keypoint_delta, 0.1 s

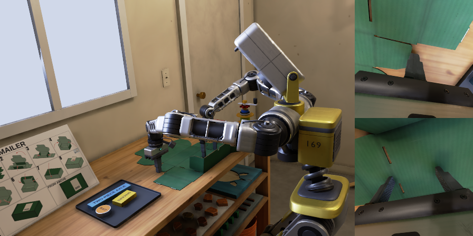R 106 607 1398, -1 100 1, -62 0 -78, 93. L -144 608 1237, -1 100 -1, -61 -1 -79, 0. Base. Camera 622, -3 29 96, 100 10 0

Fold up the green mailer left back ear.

R501518501501500503498500494 L503485506501499502501499502 B500500500
